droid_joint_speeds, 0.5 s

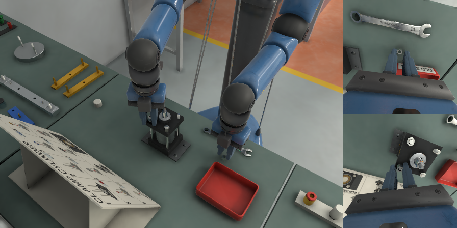R joints -24 33 62 0 -96 -5, 581 11 980, 0 0 -100, -50 87 0, 18. L joints 1 8 84 0 -92 0, 489 220 887, 0 0 -100, 0 100 0, 18. Torso joints 827. Base. Camera 977 389 1599, -54 -41 -74, -59 80 -1

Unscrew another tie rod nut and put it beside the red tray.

[-0.01, -0.03, 0.06, 0.00, -0.02, 0.01, 0.81, 0.00, 0.00, 0.00, 0.00, 0.00, 0.00, 0.81, 0.000, 0.000, 0.000, 0.000]
